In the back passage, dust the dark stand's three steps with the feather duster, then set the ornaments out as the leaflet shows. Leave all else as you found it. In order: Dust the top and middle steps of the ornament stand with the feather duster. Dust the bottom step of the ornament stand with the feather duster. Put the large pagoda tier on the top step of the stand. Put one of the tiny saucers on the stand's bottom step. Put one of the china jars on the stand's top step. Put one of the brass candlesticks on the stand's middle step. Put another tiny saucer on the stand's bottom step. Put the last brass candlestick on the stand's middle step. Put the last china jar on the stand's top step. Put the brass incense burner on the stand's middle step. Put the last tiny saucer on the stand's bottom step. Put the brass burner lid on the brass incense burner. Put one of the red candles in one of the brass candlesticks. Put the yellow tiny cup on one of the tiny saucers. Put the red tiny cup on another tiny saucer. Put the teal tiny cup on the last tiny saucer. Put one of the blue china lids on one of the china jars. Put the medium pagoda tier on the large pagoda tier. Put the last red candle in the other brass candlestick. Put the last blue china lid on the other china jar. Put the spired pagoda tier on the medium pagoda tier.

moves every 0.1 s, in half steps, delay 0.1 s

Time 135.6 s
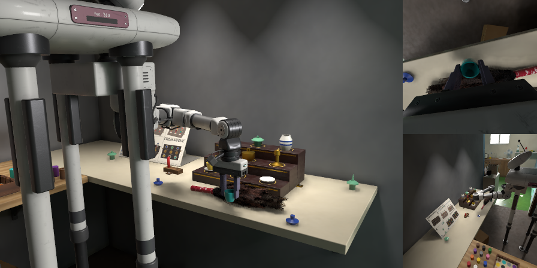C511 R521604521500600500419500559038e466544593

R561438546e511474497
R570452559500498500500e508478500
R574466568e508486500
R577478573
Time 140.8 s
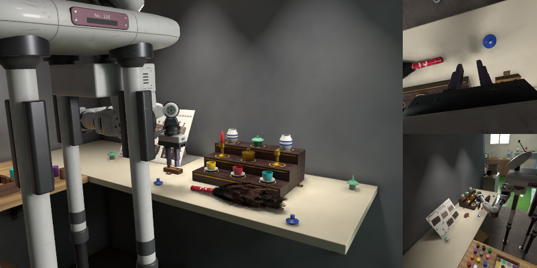C511 R463599585501600500419501558031e375546560

R425534521500500502500
R451532515
R475520508
hold
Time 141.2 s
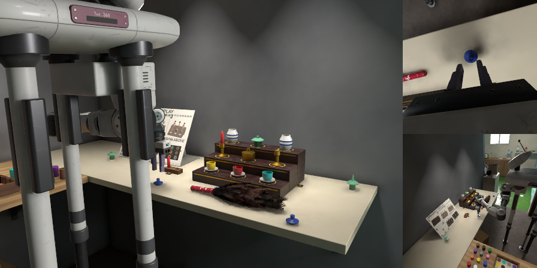C511 R451606588500600500419500559031e369548551

hold
hold
R502524500
R504546501
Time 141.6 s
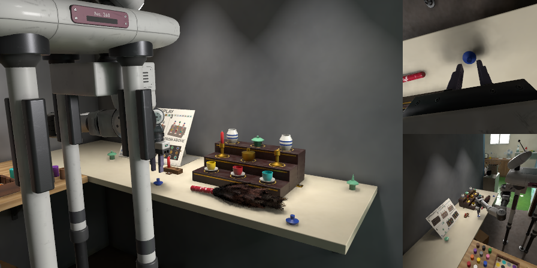C511 R451607588500600500419500558031e369549551

R502550500
R500538500500500500469e503526497
R500522500e499518496
R500510500
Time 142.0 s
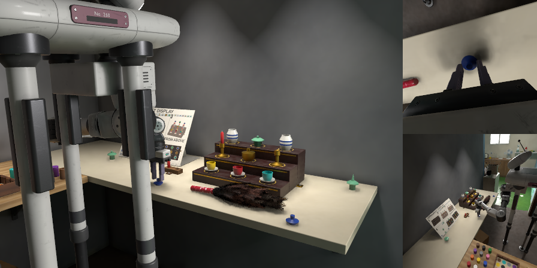C511 R451615588500600500419500558031e369553550

hold
R500500500
hold
hold
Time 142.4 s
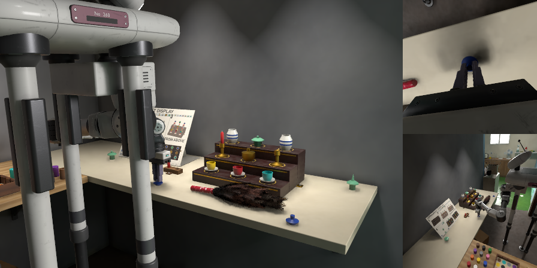C511 R451616588500600500419500558012e369554550

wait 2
R503480505
R510456511
R521432522
R534418531
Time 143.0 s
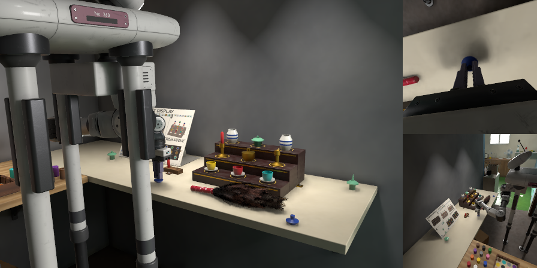C511 R453610590500600500419500558012e371549554

R546414538
R555416543e548464563
R563422546
R568428548
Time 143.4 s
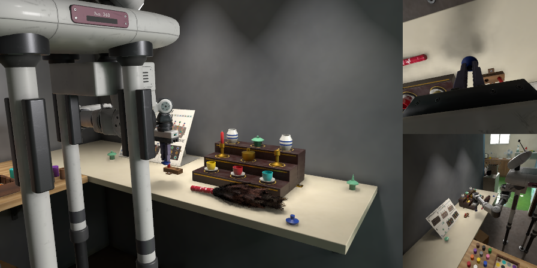C511 R463592598500600500419500559012e381541567

R575434547
R579440548
R583446549
R585450548
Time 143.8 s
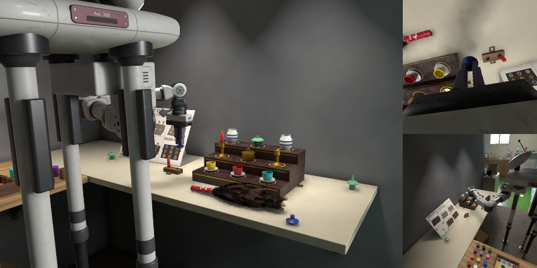C511 R479578608500600499419500559012e397532580

R587454548
R589458549
R593462548
R594464546
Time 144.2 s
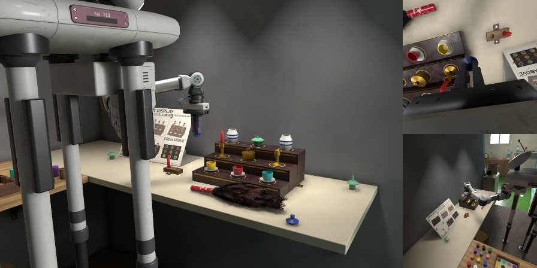C511 R495569617500600499419501559012e412527587

R594468544
R596472544
R599478541
R598482537
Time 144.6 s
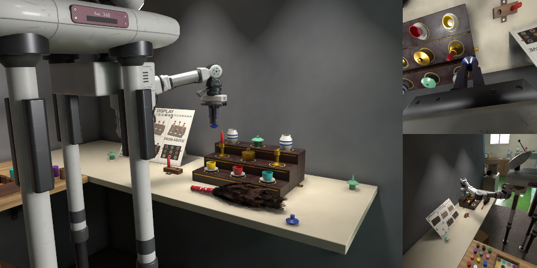C511 R515562627500600499419501559012e434523592

R582488527
R560494517
R531500508
hold
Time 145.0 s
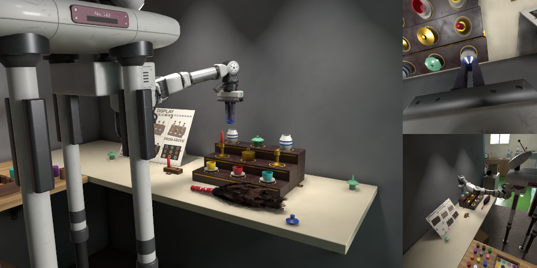C511 R534559633500600499419501559012e456520592

R500500502502500500500
hold
R500502500
R500516500
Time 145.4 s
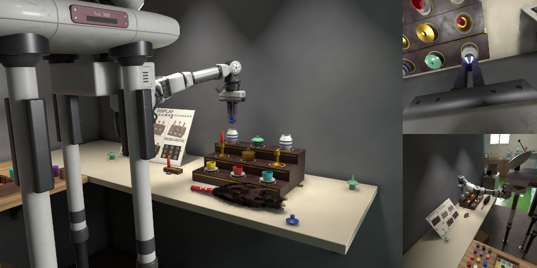C511 R534559633500600500419500559012e456520592

R500532500500500498500
R502536500
R500530500
R500522500
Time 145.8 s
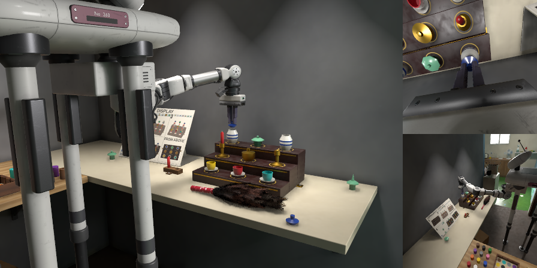C511 R534565633501600500419501559012e454524593

R500518500
R500512500
hold
hold
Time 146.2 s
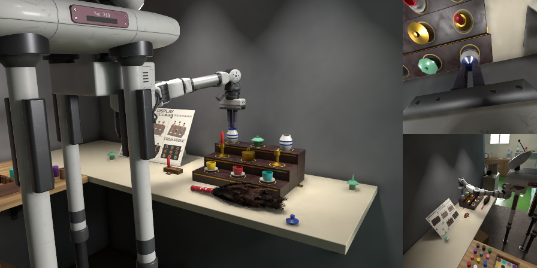C511 R534569633501600500419501559012e454525593

hold
R500500500500500500514
hold
hold
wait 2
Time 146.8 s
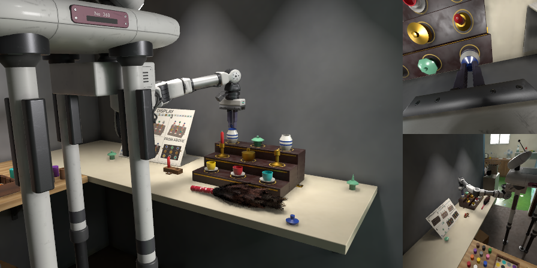C511 R534569633501600500419501559026e454525593

hold
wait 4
R500478498
R502456490
R511454464
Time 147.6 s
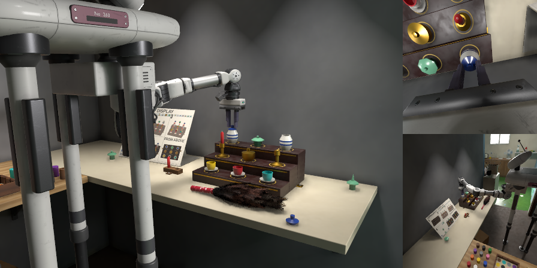C511 R534567633501600500419501559026e454524593

R522466435
R529484417
R531498409
R526504422
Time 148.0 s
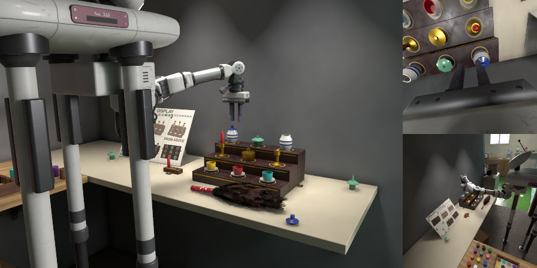C511 R538560621501600500419500559026e454520592

R518504443
R510502469
R503502488
hold
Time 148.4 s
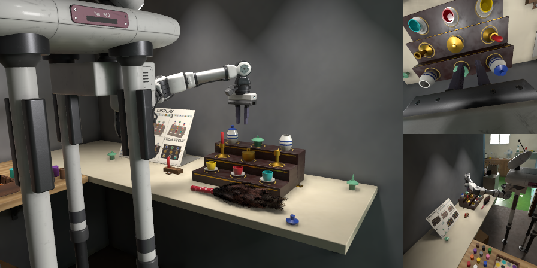C511 R542560608501600500419500559026e455520592

hold
hold
B502502505
B504505515
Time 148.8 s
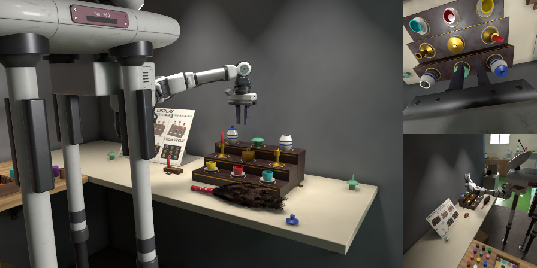C511 R542561608501600500419500559026e455520592

B507509526
B511513536
B514517546
R500500502 B516520555
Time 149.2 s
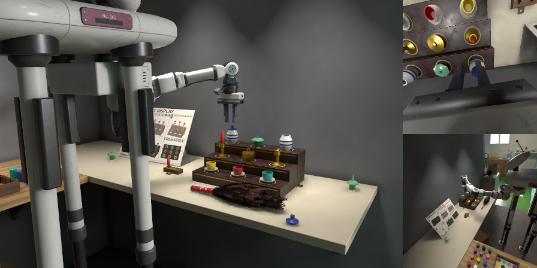C511 R524561628500600500413500550026e439520603

B517522562
B518524568
B520526573
B521528577
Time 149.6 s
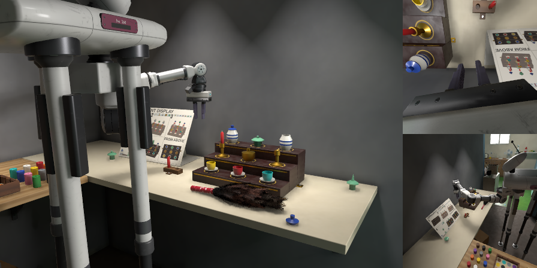C511 R485560659500600500405500532026e406520618

B522529579
B522529579
B521528577
B520527574
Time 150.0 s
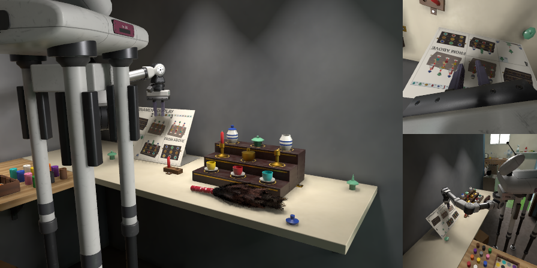C511 R438561683501600500401501512026e374520626

B519525571
B518523565
B516521558
B514518550
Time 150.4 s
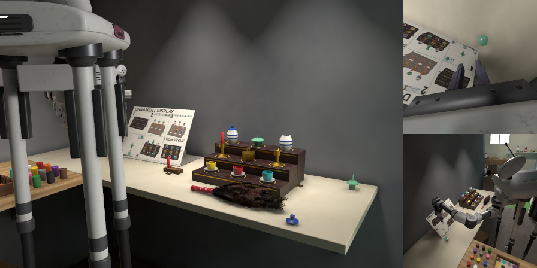C511 R383561698501600500401501490026e328520627

B512514541
B509511531
B506507520
B503503509
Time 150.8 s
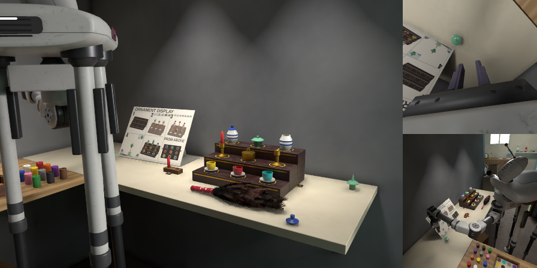C511 R358561700501600500402501480026e310520625

hold
hold
R511522497500500500540 B500500500
R522548493500500500540
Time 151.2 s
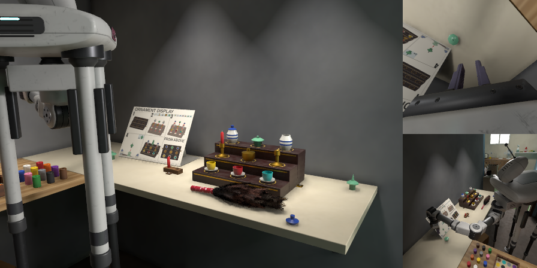C511 R358561700500600501402501480026e310520625

R535574490500500500540
R545590486500500500540
R549596483
R549598485500502500500
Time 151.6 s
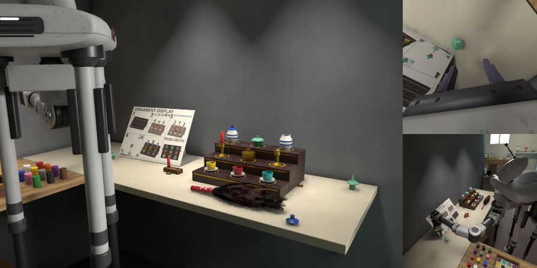C511 R366580697500600500402500480070e310529627

R549598485
R547594487
R535578490
R522558493
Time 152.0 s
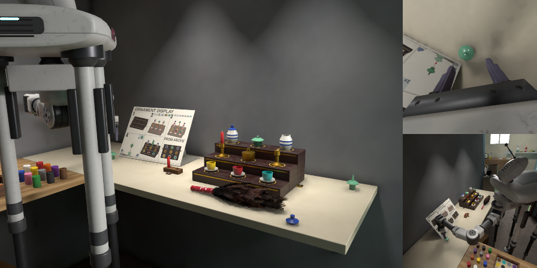C511 R375597695500600500402500481070e312536629

R512532495
hold
R500500500498500500500
hold
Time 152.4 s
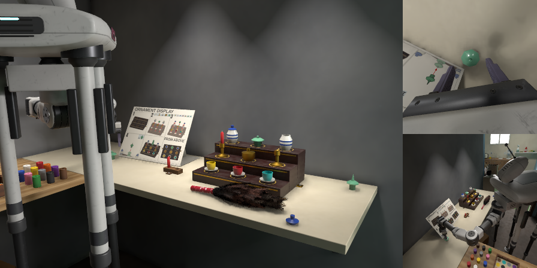C511 R377603694500600500402500481070e313540630

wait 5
R498500500
hold
hold
hold
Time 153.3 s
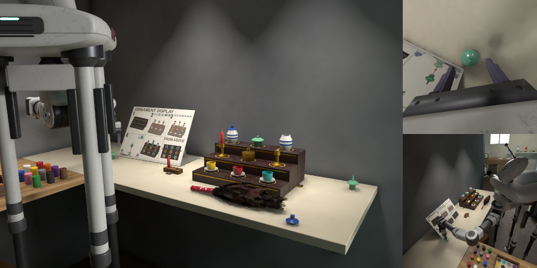C511 R377603694500600499402500481070e313540630

R500518500500496500500
R500536500500492500500
R500548500
R500550500
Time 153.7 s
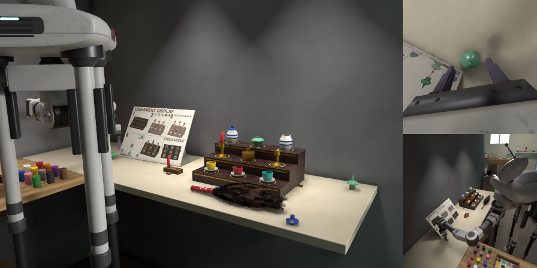C511 R377609694500600499403500477070e313543630

R500542500
R500530500502500500460
R498518500502500500460
R500508500500500500460
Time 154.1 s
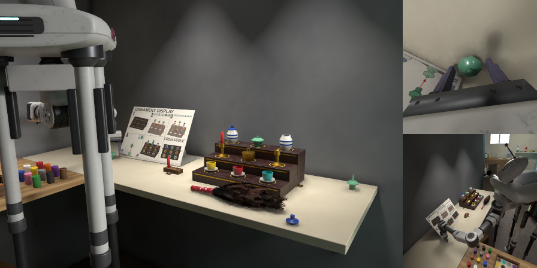C511 R377616694500600500403500477070e314546630

R500502500500500500460
R500500500500500500460
R500500500500500500490
R500500500500500500490
R500500500500500500490
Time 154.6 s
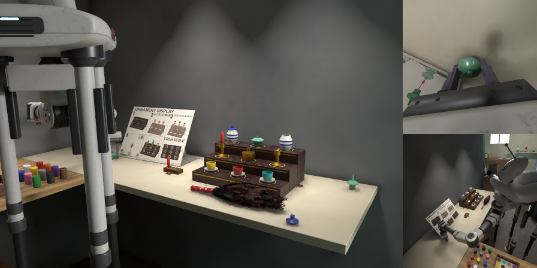C511 R377616694500600500403500477047e314547630

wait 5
R500472500
R500442500
R496410501e493464496
R490394500
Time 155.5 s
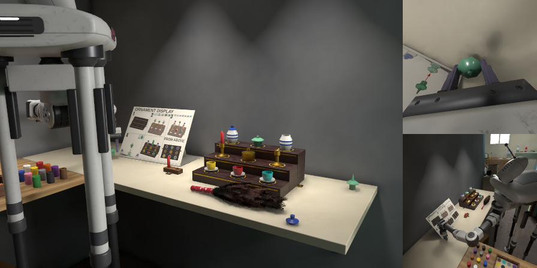C511 R376606694500600500403500477047e313542630

R484386500
R479386501
R471386501
R463390499
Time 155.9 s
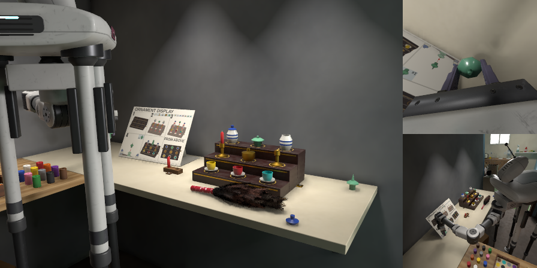C511 R372581694500600500403500477047e311530628

R452394501
R444400501
R434408500
R424420500e484444465
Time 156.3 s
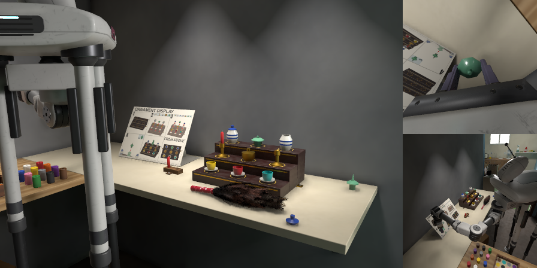C511 R360560694500600500403500477047e308519623

R426444500e484450465
R440468500e486474474
R467488500e491492487
R487498501
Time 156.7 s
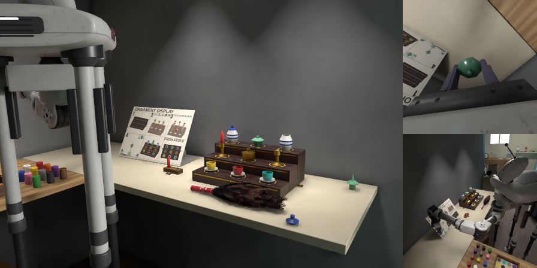C511 R348552694500600500403500477047e305513617

hold
hold
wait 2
R502502500
hold
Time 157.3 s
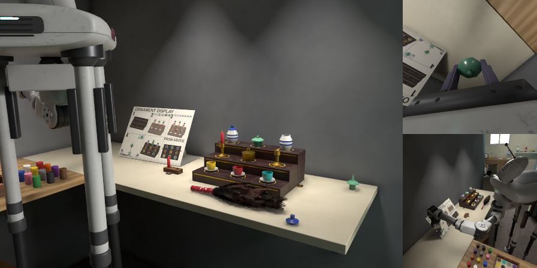C511 R348552694500600500403500477047e305513617

hold
hold
B498498497
B492492487
B482483472
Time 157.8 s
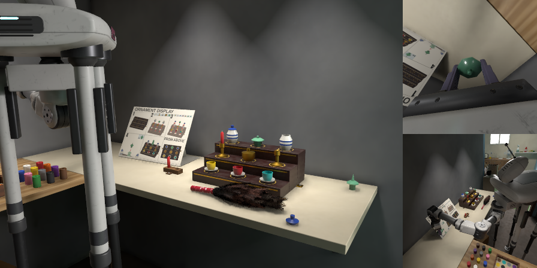C511 R352553694501600500402501479047e308513617

B473475457
B467469447
B464466442
B463466442
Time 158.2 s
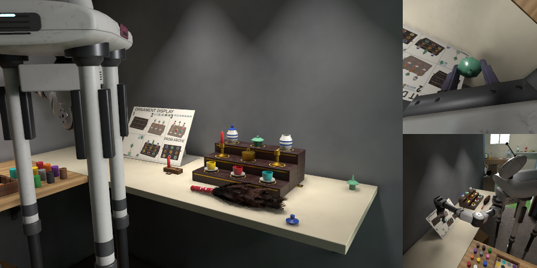C511 R388552686500600500400500491047e330513617

B466468445
B471473453
B479480465
B488488480
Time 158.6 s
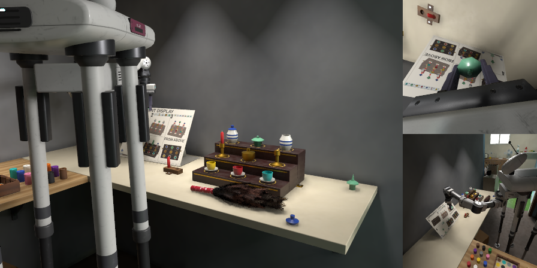C511 R431552671500600500400500506047e365513611

B495494491
B495492488
B490483475
B484474463
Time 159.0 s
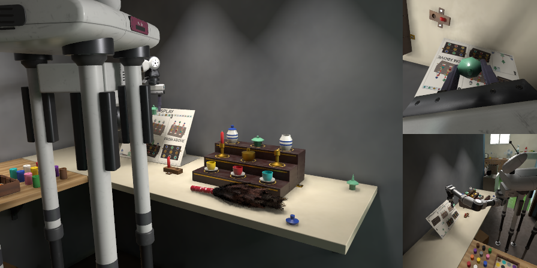C511 R442553667501600500401501510047e375513608

B482472461
B484476467
B490485479
B497493490
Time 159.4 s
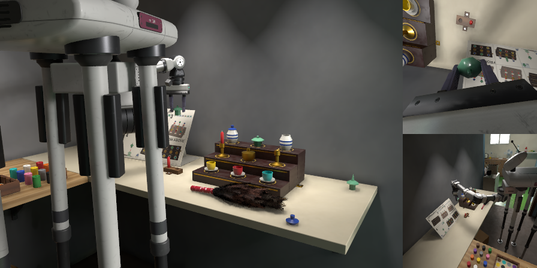C511 R474552652500600500402500521047e401513601

B499492489
B497483478
B494474465
B492468458
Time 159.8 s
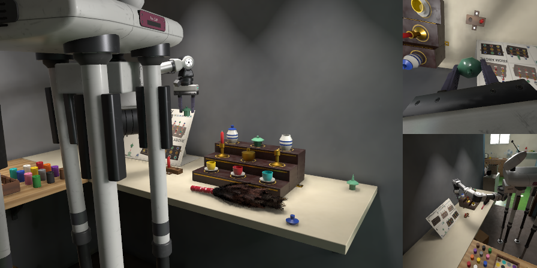C511 R490552646501600500404501527047e415513599

B492467457
B493470462
B495477471
B497487483
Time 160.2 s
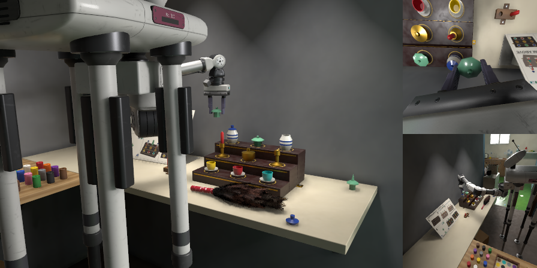C511 R522552630500600500407500538047e442513592

B500494492
B502492489
B503483479
B504473468
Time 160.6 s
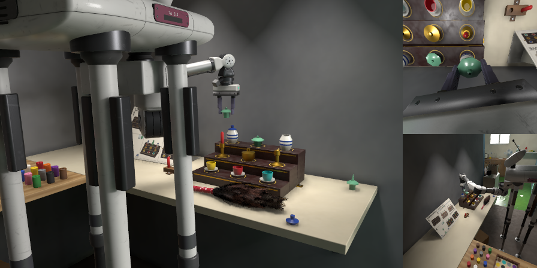C511 R532552625501600500409501541047e451513590

B505466462
B505465460
B504469464
B504476471
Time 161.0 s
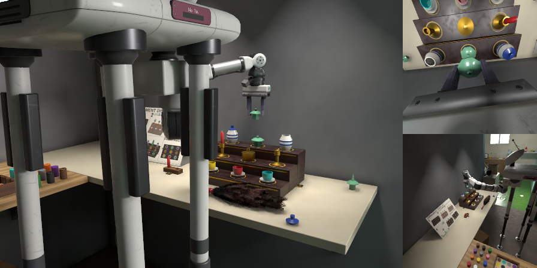C511 R565552608500600500414500551047e480513583

B503485482
hold
hold
hold
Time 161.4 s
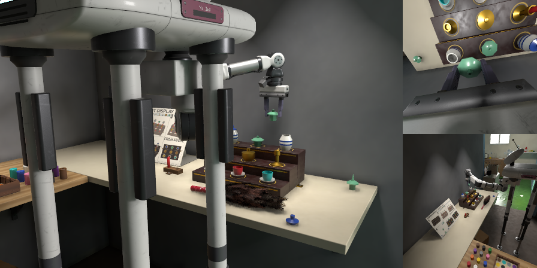C511 R574552603500600500416500554047e489513581

hold
hold
hold
hold
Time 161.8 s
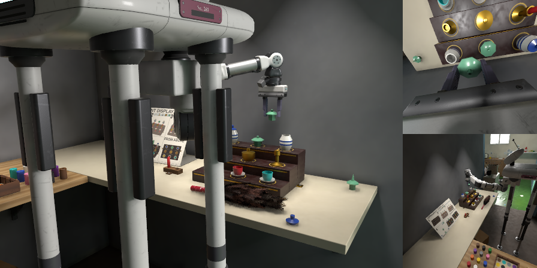C511 R573552603500600500416500554047e488513581

hold
R487512509500502500500
R474528522500504500500
R458542535500506500500
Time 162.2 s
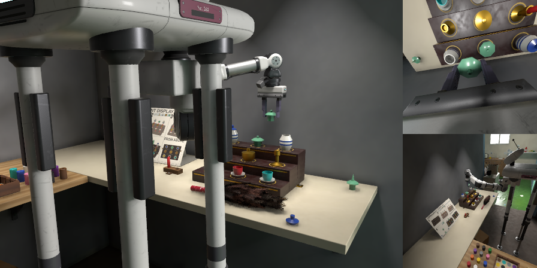C511 R572554605500600500416500555047e487513581

R451548541500506500500
R454540538500506500500
R464524530500504500500
R480508516
